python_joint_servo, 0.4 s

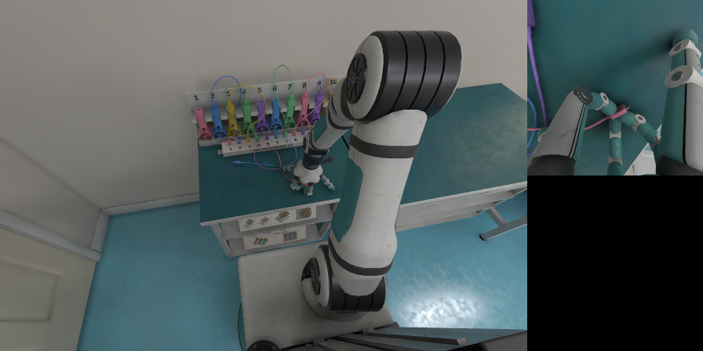R joints 10 23 132 1 25 -156, 440 -64 1, 1 1 -100, -81 58 0, 7, tips 0 -11 132, 108 -35 134, 7 10 132, -6 9 133, -110 -35 132. Torso joints 622. Base. Head -10 56. Camera 12 174 756, 55 -10 -83, -17 -99 0
arm.servo_j([0.176, 0.396, 2.295, 0.024, 0.444, -2.718])
arm.gripper.move(0.007)
arm.move_thumb(0.000, -0.011, 0.132)
arm.move_index(0.108, -0.035, 0.134)
arm.move_middle(0.007, 0.010, 0.132)
arm.move_ring(-0.006, 0.009, 0.133)
arm.move_little(-0.110, -0.035, 0.132)
torso.move(0.622)
base.move(0.000, 0.000, 0.000)
head.move(-0.172, 0.973)

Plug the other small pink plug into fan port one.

arm.servo_j([0.151, 0.313, 2.312, 0.005, 0.524, -2.633])
arm.gripper.move(0.000)
arm.move_thumb(0.000, -0.006, 0.129)
arm.move_index(0.099, -0.032, 0.141)
arm.move_middle(0.005, 0.007, 0.129)
arm.move_ring(-0.004, 0.006, 0.130)
arm.move_little(-0.100, -0.032, 0.140)
